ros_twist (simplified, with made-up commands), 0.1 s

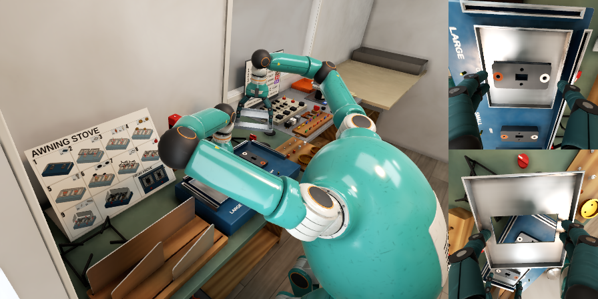R 485 -237 207, 1 0 -100, -90 -43 -1, 117, tips 0 -64 147, 12 70 146, -12 70 147. L 446 61 109, 1 -1 -100, 99 -15 1, 115, tips 0 67 145, 12 -65 146, -12 -65 146. Base. Camera 6 748 752, 44 -71 -55, -83 -56 5

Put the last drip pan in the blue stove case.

right_twist: {linear: {x: -0.134, y: 0.184, z: -0.017}, angular: {x: -0.01, y: 0.03, z: -0.67}}
right_gripper: {position: 0.126}
right_thumb: {thumb_x: 0.000, thumb_y: 0.000, thumb_z: 0.000}
right_index: {index_x: 0.000, index_y: 0.000, index_z: 0.000}
right_middle: {middle_x: 0.000, middle_y: 0.000, middle_z: 0.000}
left_twist: {linear: {x: 0.000, y: 0.000, z: 0.000}, angular: {x: 0.00, y: 0.00, z: 0.00}}
left_gripper: {position: 0.115}
left_thumb: {thumb_x: 0.000, thumb_y: 0.000, thumb_z: 0.000}
left_index: {index_x: 0.000, index_y: 0.000, index_z: 0.000}
left_middle: {middle_x: 0.000, middle_y: 0.000, middle_z: 0.000}
cmd_vel: {linear: {x: 0.000, y: 0.000}, angular: {z: 0.00}}
